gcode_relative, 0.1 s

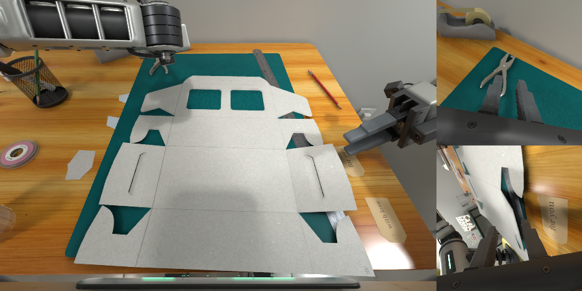R 319 -253 809, -21 85 -48, 0 -50 -87, 36. L 602 147 841, 79 28 -55, 33 -94 0, 22. Base. Head 0 54. Camera 113 0 1090, 58 0 -81, 0 -100 0

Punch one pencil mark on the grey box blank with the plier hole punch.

T1 G91 G1 X-0.8 Y5.7 Z-0.9
